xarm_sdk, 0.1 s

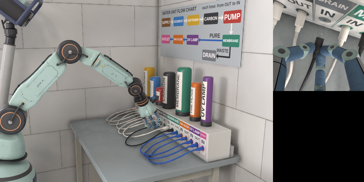R 638 -32 58, 48 9 -87, -15 -97 -18, 6, tips 0 -15 145, 5 8 144, -5 8 142. Base. Camera 4 -1270 523, 39 90 -20, 92 -39 0
arm.set_servo_cartesian([638.4, -31.7, 57.9, -168.1, -27.2, -14.5])
arm.set_gripper_position(39)
arm.move_thumb(0.0, -15.1, 144.6)
arm.move_index(5.3, 7.7, 144.0)
arm.move_middle(-5.0, 7.8, 141.8)
base.move(0.0, 0.0, 0.0)

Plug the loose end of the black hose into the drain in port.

arm.set_servo_cartesian([641.9, -31.0, 56.9, -168.2, -27.2, -14.4])
arm.set_gripper_position(94)
arm.move_thumb(0.0, 8.3, 131.2)
arm.move_index(-18.9, -11.3, 121.7)
arm.move_middle(15.1, -9.2, 123.7)
base.move(0.2, 0.0, 0.0)
